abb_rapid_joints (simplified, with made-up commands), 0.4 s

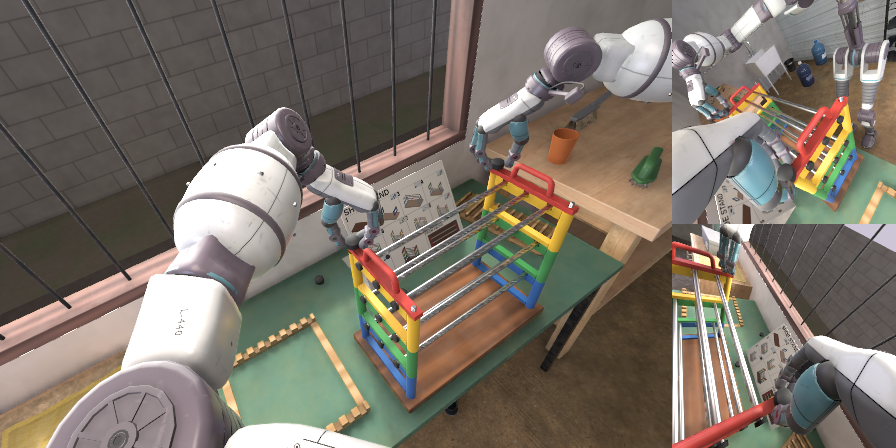R joints 93 59 -74 110 83 -68 10, 665 -208 413, -7 -6 -100, 75 66 -9, 24, tips 21 33 153, 34 77 154, 10 77 155. L joints 105 50 -90 91 123 -83 -76, 660 212 416, 4 7 -100, 42 90 8, 24, tips 21 -33 153, 34 -78 155, 9 -77 154. Torso joints 543. Base. Camera 211 444 918, 68 -30 -67, -51 -85 -13
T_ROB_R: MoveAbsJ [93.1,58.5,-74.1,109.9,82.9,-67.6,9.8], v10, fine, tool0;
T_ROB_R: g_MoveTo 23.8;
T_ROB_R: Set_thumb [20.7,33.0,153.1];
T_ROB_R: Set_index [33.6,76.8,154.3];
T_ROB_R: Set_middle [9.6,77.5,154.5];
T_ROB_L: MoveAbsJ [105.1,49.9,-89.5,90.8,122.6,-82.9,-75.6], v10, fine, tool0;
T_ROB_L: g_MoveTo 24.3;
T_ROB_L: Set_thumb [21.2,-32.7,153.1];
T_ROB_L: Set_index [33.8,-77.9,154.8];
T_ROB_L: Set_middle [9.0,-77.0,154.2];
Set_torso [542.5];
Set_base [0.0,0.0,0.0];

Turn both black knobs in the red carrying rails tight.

T_ROB_R: MoveAbsJ [93.5,58.6,-74.8,113.6,72.8,-70.6,30.1], v40, fine, tool0;
T_ROB_R: g_MoveTo 26.8;
T_ROB_R: Set_thumb [20.8,32.0,153.1];
T_ROB_R: Set_index [33.8,78.9,154.5];
T_ROB_R: Set_middle [9.5,79.3,154.8];
T_ROB_L: MoveAbsJ [104.3,46.4,-88.5,87.3,122.8,-92.2,-88.4], v40, fine, tool0;
T_ROB_L: g_MoveTo 27.6;
T_ROB_L: Set_thumb [21.2,-31.9,153.0];
T_ROB_L: Set_index [33.8,-80.2,154.9];
T_ROB_L: Set_middle [9.0,-79.3,154.4];
Set_base [0.0,0.1,0.0];
